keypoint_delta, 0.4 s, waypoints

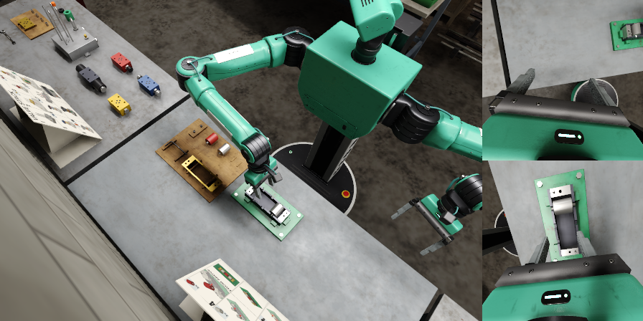R 108 993 466, 22 95 -20, -69 0 -73, 58. L 517 888 279, -45 86 -25, -48 0 88, 110. Base. Camera 1084, 2 86 50, 100 -2 0

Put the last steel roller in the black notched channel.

R413500618500501499500500499 L500500500 B500500500
